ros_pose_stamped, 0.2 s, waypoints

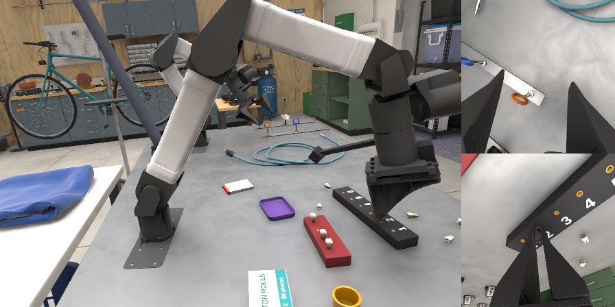R 478 -328 43, 21 -9 -97, 39 92 0, 10. L 318 302 95, 53 -22 -82, -81 -42 -41, 75. Camera 257 -786 326, -7 94 -32, 100 4 -9
right_pose: {position: {x: 0.4776, y: -0.3284, z: 0.0426}, orientation: {x: 0.197, y: 0.973, z: -0.022, w: 0.114}}
right_gripper: {position: 0.0101}
left_pose: {position: {x: 0.3179, y: 0.3017, z: 0.0950}, orientation: {x: -0.790, y: 0.535, z: -0.296, w: 0.059}}
left_gripper: {position: 0.0750}

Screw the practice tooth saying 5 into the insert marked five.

right_pose: {position: {x: 0.4770, y: -0.3307, z: 0.0426}, orientation: {x: 0.001, y: 0.993, z: 0.002, w: 0.116}}
right_gripper: {position: 0.0076}
left_pose: {position: {x: 0.3179, y: 0.3015, z: 0.0950}, orientation: {x: -0.789, y: 0.535, z: -0.296, w: 0.058}}
